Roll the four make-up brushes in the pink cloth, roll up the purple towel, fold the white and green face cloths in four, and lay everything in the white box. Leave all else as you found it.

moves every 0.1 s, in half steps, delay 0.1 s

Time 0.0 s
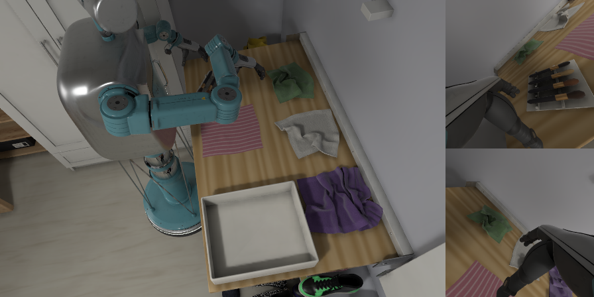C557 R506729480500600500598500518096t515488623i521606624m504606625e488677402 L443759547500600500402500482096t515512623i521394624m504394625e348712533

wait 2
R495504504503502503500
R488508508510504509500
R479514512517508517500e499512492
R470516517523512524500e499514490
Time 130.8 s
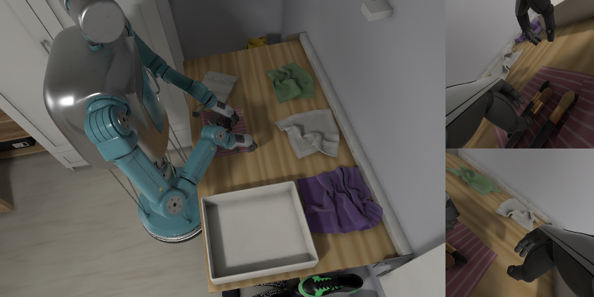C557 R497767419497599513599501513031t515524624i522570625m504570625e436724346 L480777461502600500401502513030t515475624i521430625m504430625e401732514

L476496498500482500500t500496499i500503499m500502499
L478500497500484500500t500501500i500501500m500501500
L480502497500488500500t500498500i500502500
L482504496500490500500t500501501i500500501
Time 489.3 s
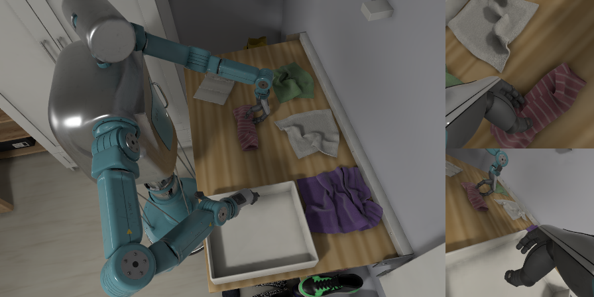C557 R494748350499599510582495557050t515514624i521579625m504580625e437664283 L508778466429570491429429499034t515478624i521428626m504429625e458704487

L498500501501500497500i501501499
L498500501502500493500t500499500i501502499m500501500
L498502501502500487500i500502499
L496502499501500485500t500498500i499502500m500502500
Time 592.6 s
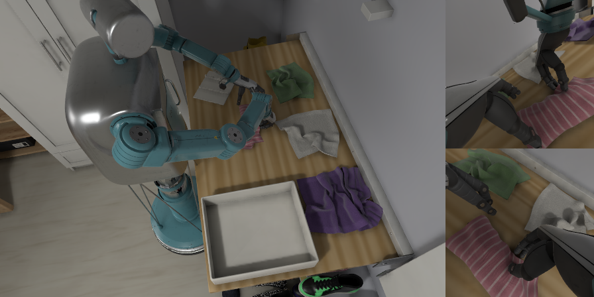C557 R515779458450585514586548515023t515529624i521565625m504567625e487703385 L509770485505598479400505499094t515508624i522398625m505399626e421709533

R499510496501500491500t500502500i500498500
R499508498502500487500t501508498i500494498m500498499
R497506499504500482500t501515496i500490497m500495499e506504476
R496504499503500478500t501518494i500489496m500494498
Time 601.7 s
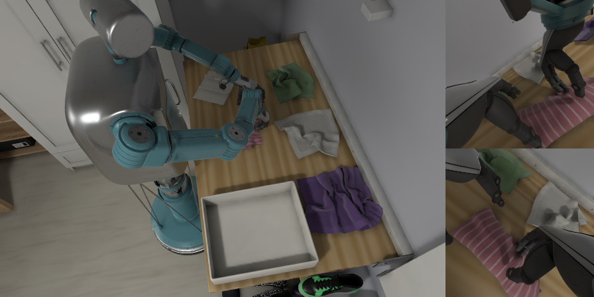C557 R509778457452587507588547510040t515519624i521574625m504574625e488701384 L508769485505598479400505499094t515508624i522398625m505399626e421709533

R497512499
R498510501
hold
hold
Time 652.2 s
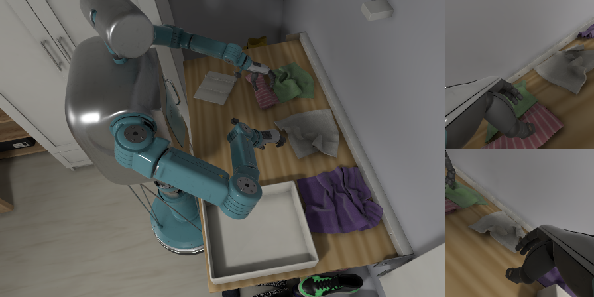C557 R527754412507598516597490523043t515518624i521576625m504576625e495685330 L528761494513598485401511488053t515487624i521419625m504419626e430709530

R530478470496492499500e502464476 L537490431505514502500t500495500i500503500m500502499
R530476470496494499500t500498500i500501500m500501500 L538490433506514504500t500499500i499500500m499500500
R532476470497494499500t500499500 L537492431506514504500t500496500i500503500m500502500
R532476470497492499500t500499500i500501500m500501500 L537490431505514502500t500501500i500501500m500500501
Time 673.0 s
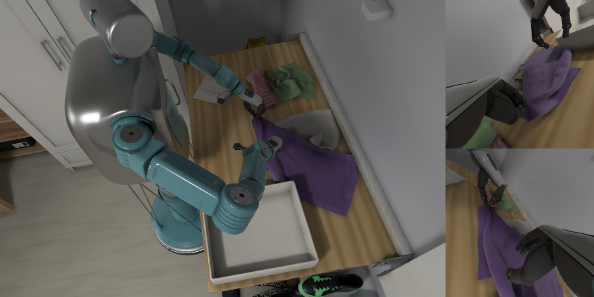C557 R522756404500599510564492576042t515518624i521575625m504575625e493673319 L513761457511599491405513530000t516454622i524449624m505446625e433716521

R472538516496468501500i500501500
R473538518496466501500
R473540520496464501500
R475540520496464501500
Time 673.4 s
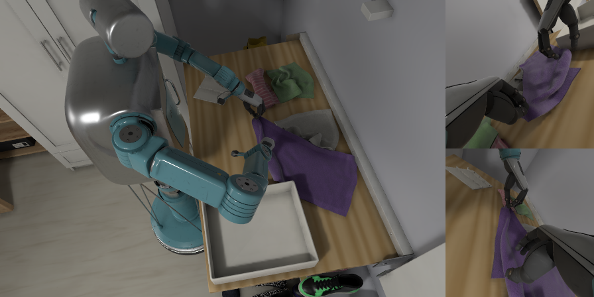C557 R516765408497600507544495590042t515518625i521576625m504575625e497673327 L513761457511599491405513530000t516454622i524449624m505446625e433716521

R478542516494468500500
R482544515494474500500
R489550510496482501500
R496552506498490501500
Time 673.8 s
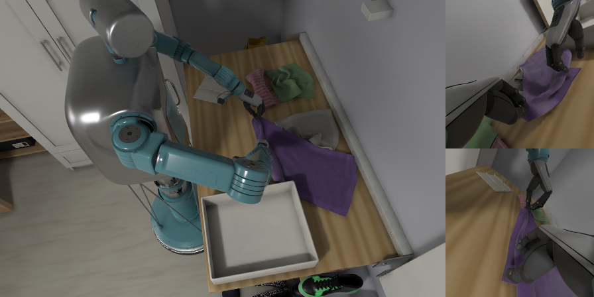C557 R513774411495600503525498597042t515518625i521576625m504575625e502674338 L513761457511599491405513530000t516454622i524449624m505446625e433716521

R503544501
R511534502
R522518503
R525506506
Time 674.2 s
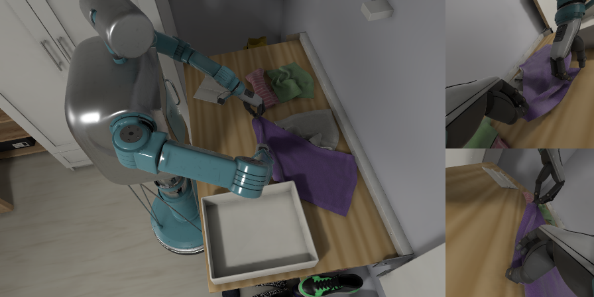C557 R516781411495600503524499597042t515518625i521576625m504575625e502678343 L513761457511599491405513530000t516454622i524449624m505446625e433716521

R520500503
hold
R502500499
hold
hold
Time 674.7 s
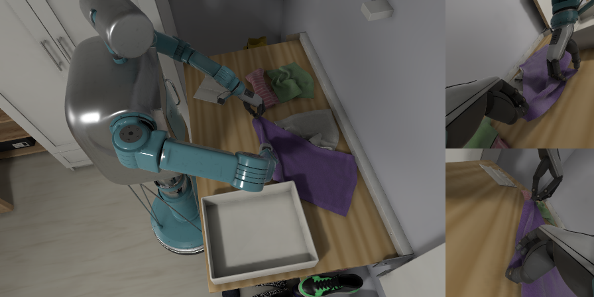C557 R517781412495600503524499597042t515518625i521576625m504575625e502678345 L513761457511599491405513530000t516454622i524449624m505446625e433716521

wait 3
R500504500
R500508500
R498508501
R498508501
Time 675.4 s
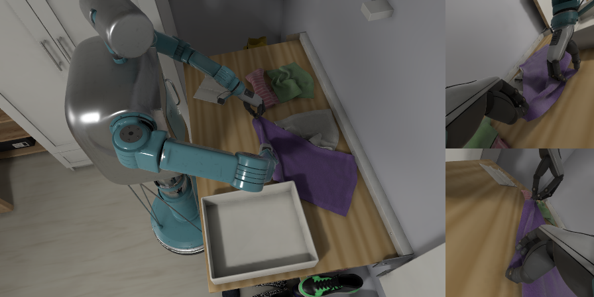C557 R517782412495600503524498597042t515518625i521576625m504575625e502678345 L513761457511599491405513530000t516454622i524449624m505446625e433716521

R500508500m500501500
hold
R499504498
R499504498m500502501
R499506498
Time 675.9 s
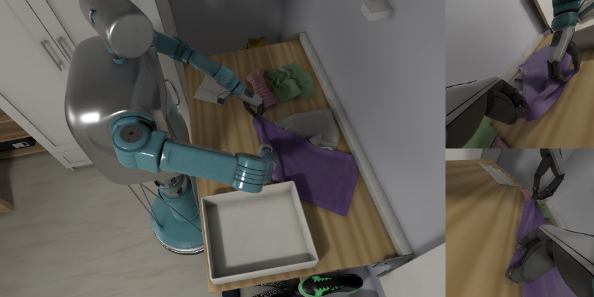C557 R517783412496600503524498597042t515518625i521576625m504575624e502679345 L513761457511599491405513530000t516454622i524449624m505446625e433716521

hold
Rm500502502
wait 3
R497508499496500501500m499503502
hold
R499506498m499504502
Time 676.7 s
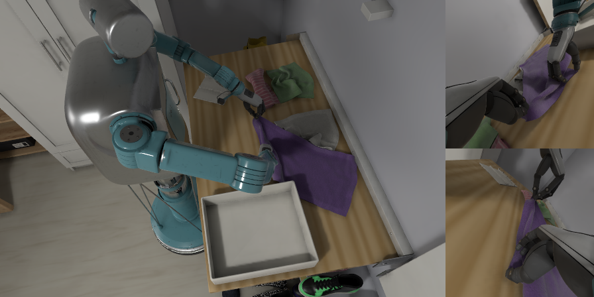C557 R517783412496600503524498597042t515518625i521576625m504574625e502679345 L513761457511599491405514530000t516454622i524449624m505446625e433716521

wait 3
Rm500505501
hold
hold
Rt500503500i500499500m500501501
R500506500t500508499i500496500m500498500
Rt501514498i500492499m500496500
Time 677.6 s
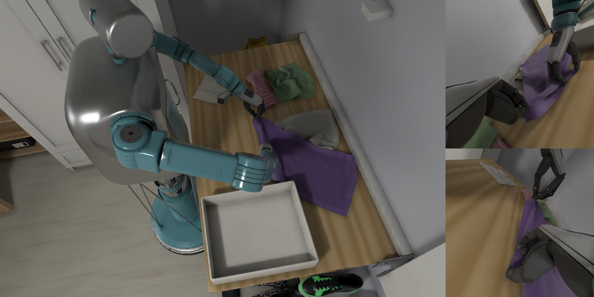C557 R517783412496600503524499597041t515519625i521575625m504575625e502679345 L513761457511599491405514530000t516454622i524449624m505446625e433716521

R500506500t501519495i499488498m500493499
Rt501517495i499488497m500492499
R499506498500500500500t501512496i500491498m500492499
Rt501507499i500494499m500494500
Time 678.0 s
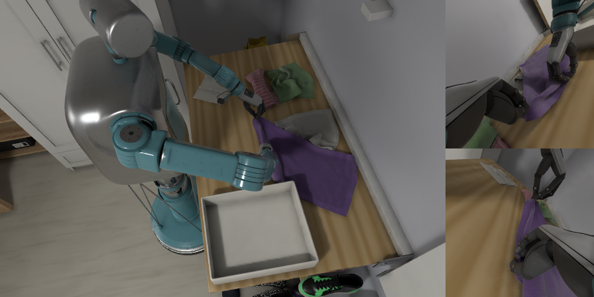C557 R517783412496600503524498597009t516540620i520561623m504567623e502679346 L513761457511599491405513530000t516454622i524449624m505446625e433716521

R499506498t500503500m500496500
Rt500503500i500497500m500496500
R497506499501500502500m500496500
R497506499t499498502i500500501m500497501
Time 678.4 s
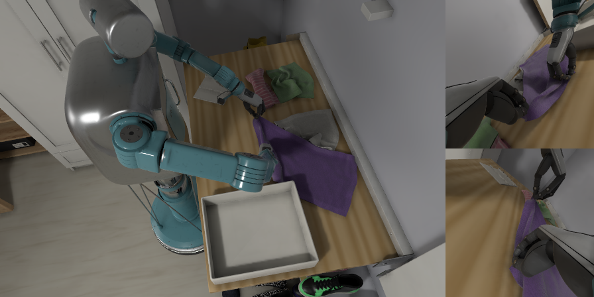C557 R517783413496600503524498597001t517544620i521557623m504563623e502680345 L513761457511599491405513530000t516454622i524449624m505446625e433716521

R499506498t499495502i500502501
R499508498t499494502i500503501m500500501
Rt499495502i500502501m500500501
Rt500496502i500502501
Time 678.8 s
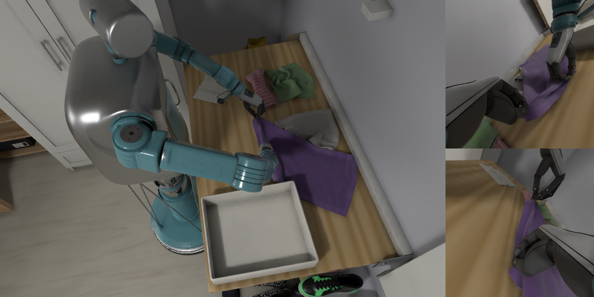C557 R518783413496600504523497597008t516538622i521560624m504561623e502680346 L513761457511599491405514530000t516454622i524449624m505446625e433716521

Rt500496502i500502501
R499508496498502501500
hold
Rt500498500
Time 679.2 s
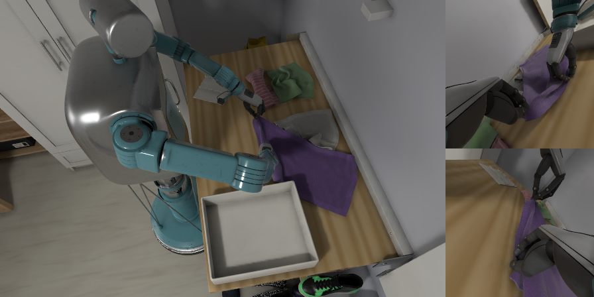C557 R518783413496600504524497597012t516534624i521561625m504561623e502680345 L513761457511599491405514530000t516454622i524449624m505446625e433716521

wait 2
R499498498504502501500i500501501m500501502
R499496496508504499500t500497501i500503501m500503502
R498492494512508498500t500493501i500505501m500506502
R501486496516510496500t500495501i500503500m500504501
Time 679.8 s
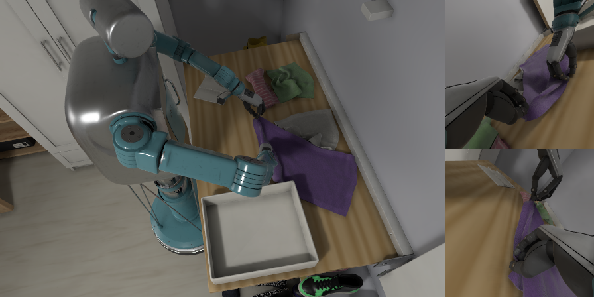C557 R517782413497600509527492596017t516531624i521564626m504563625e500683340 L513761457511599491405513530000t516454622i524449624m505446625e433716521

R504484499518510496500t500492500i500507500m500509500
R504486499517510494500t500499500i500501500m500502500
R506492500515512495500t500494500i500505500m500506500
R508494497513512495500t500499500i500501500m500501500
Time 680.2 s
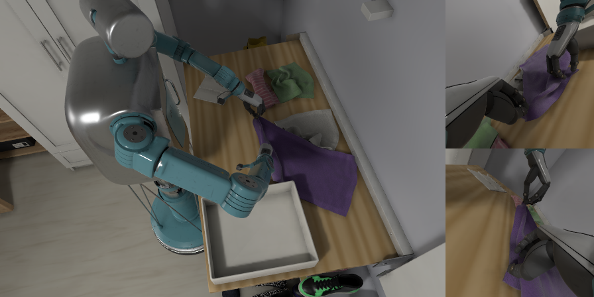C557 R518780413501598521534480592028t515526625i521568626m504569625e493690329 L513761457511599491405513530000t516454622i524449624m505446625e433716521

R508496499513512495500t500493500i500507500m500506500
R508496499513512495500t500499500i500501500m500501500
R510496499513512493500t500494500i500506500m500505500
R510496499511512494500t500499500i500501500m500501500
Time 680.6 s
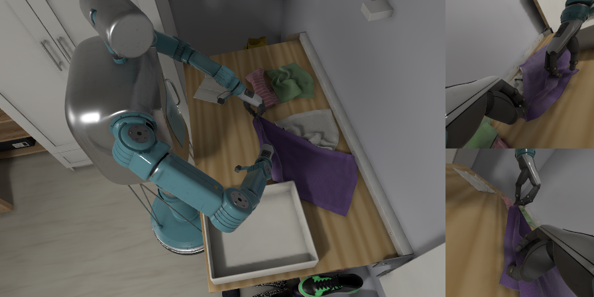C557 R520779413506596528540472587036t515522625i521572626m504572625e485698324 L513761457511599491405513530000t516454622i524449624m505446625e433716521

R510498499509510495500t500493500i500506500m500506500
R511500500509508495500t500499500i500501500m500501500
R511500500507506495500t500494500i500506500m500506500
R509502501504504499500t500491500i500509500m500509500
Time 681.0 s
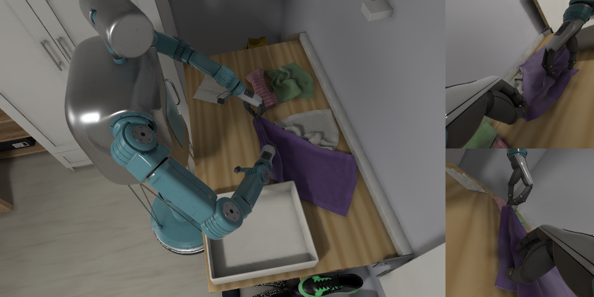C557 R523778413512593534544465583044t515518625i521577626m504577625e480704322 L513761457511599491405513530000t516454622i524449624m505446625e433716521

R507504502502502499500
R505508502
hold
hold
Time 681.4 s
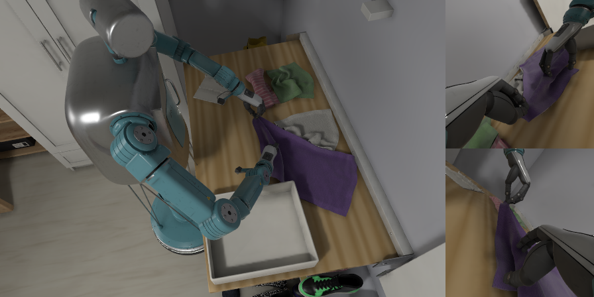C557 R524779413513593535545463581061t515509625i521585626m504585625e480705323 L513761457511599491405513530000t516454622i524449624m505446625e433716521

hold
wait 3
R499502498
hold
R500502500
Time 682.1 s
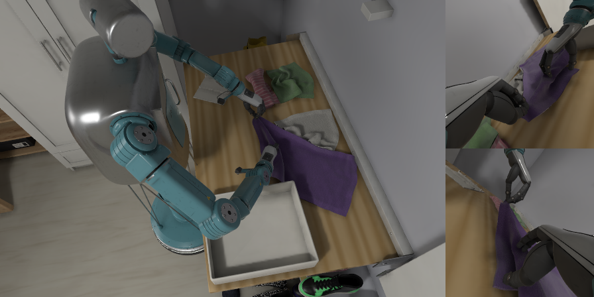C557 R524779413513593535545463581062t515509625i521585626m504585625e479705323 L513761457511599491405513530000t516454622i524449624m505446625e433716521

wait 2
R496502499
R491502499
R488502496
R486502497t500499500
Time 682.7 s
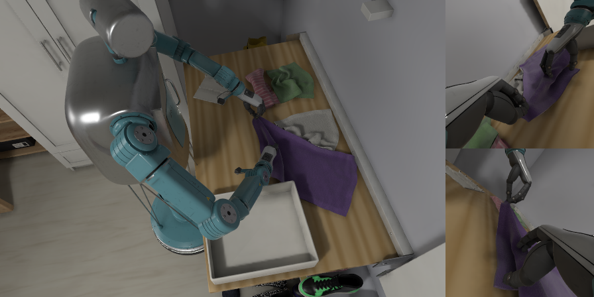C557 R523780413513593535545464582061t515509625i521585626m504585625e478705323 L513761457511599491405513530000t516454622i524449624m505446625e433716521

R486502497t500498499
R486502497
R486502497
R486502497
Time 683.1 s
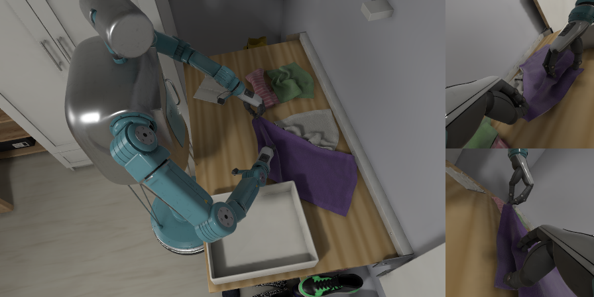C557 R520780412513593535545464582062t515509624i521585626m504585625e476707321 L513761457511599491405513530000t516454622i524449624m505446625e433716521

R486502497
R486502497
R486502497
R486502497t501498501
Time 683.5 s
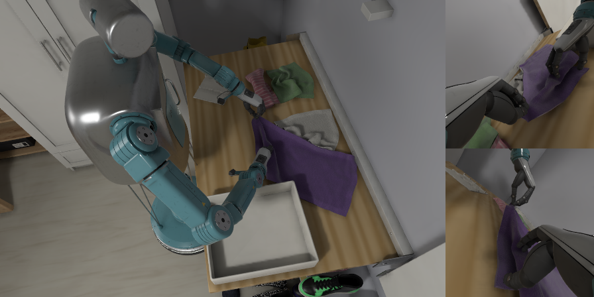C557 R517780411513593534545464582062t515509624i521585626m504585625e474707319 L513761457511599491405513530000t516454622i524449624m505446625e433716521

R489502498
hold
R500504500
R500504500t502497500
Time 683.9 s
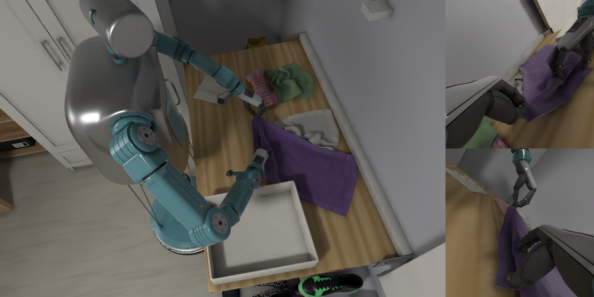C557 R515780411513593534545464582061t515509625i521585626m504585625e473708319 L513761457511599491405513530000t516454622i524449624m505446625e433716521

hold
Rt501496500
hold
R500500500t501499500i500499500m500498500
R497496499t501503500m500499500
R492494496502498499500t501509500i500495500m500497500
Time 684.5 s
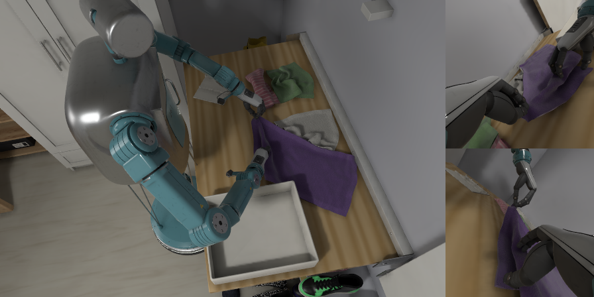C557 R515780411513593534545464582060t515510624i521585626m504585625e472708318 L513761457511599491405513530000t516454622i524449624m505446625e433716521

R490492495502496499500t501517498i500491499m500495499
R485492495501494502500t501520497i500487499m500492499
R485494499493490505500t501518496i500487498m500490498
R484500502484490508500t499494501i500499500m500499500
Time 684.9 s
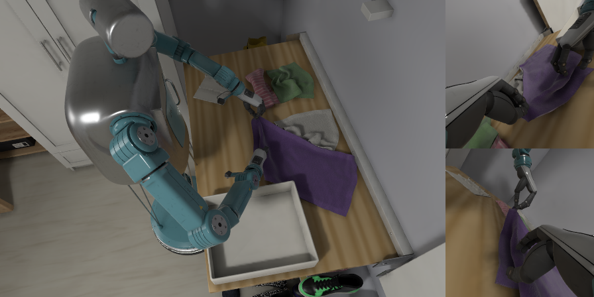C557 R512778410510594534542465584030t516530622i521572625m504577624e474705317 L513761457511599491405513530000t516454622i524449624m505446625e433716521

R486506503476490511500t499492502i500501501m500501501
R487508505473492514500t499488502i500505501m500500501
R494510506471494513500
R502512506471496513500m500498500
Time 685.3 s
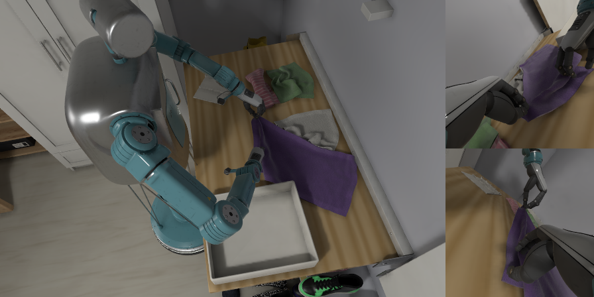C557 R509780410502598519539482590040t515521624i521574625m504576625e486696322 L513761457511599492405513530000t516454622i524449624m505446625e433716521

R509512507478496510500
R515508505483498506500
R510504503
R504502501
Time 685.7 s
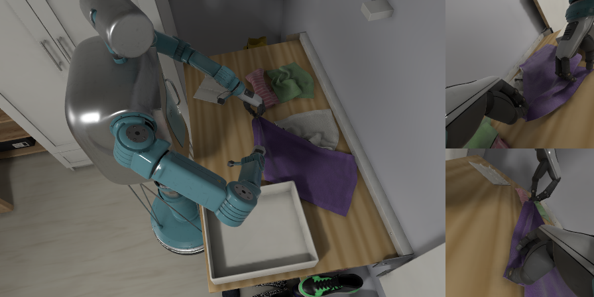C557 R511782411496600504538498593041t515519624i521575625m504575625e493690330 L513761457511599491405513530000t516454622i524449624m505446625e433716521

Rt500499501
hold
Rm500501501
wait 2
R500496500509500497500
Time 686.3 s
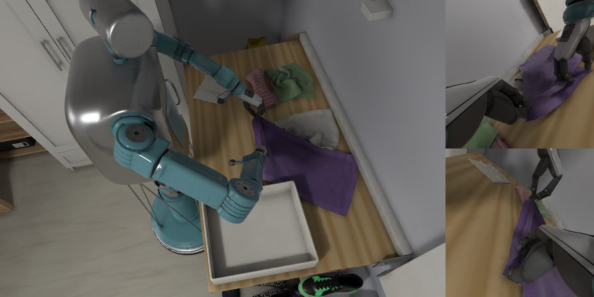C557 R511782411496600504538498593042t515518625i521575625m504575625e493690330 L513761457511599491405513530000t516454622i524449624m505446625e433716521

R499492498519500493500t500501500
R496490495526500491500
R495488493528500488500i500499500m500499500
R497490492522498490500
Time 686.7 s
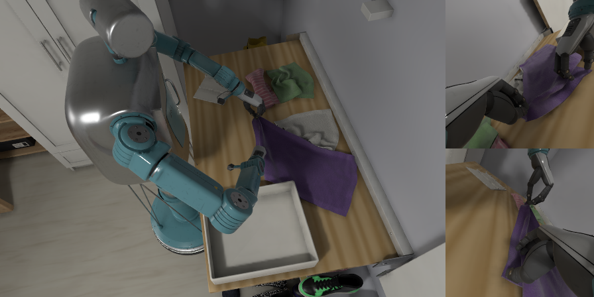C557 R511780411502598520537481591042t515519625i521575625m504576626e486696322 L513761457511599491405513530000t516454622i524449624m505446625e433716521

R497492492514494493500t500503500i500497500m500497500
R492496494505486496500t500505499i500498500m500498499
R485502495496480499500t500509498i500495499m500497499
R489504498488482502500t500502500i500499500m500499500
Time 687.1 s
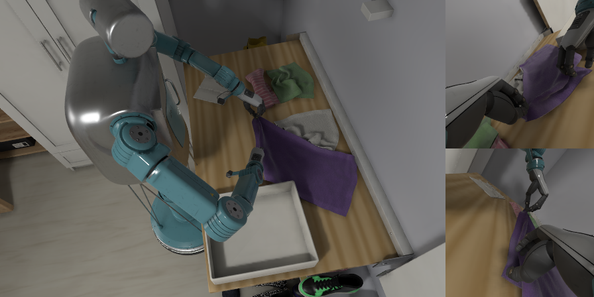C557 R509779409503597525528475593034t515523624i521572625m504573625e486694321 L513761457511599491405513530000t516454622i524449624m505446625e433716521

R493506498482486502500t500505499i500496499m500497499
R499508503478492504500t500497501i500501501m500499501
R502510506474498505500
R505510507476500504500m500501501
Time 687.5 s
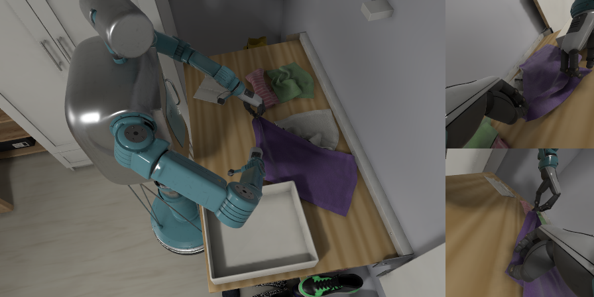C557 R508781409499599510523490597032t515524624i521571626m504571626e494686329 L513761457511599492405513530000t516454622i524449624m505446625e433716521

R505506507482500502500
R504504505490500501500
hold
hold
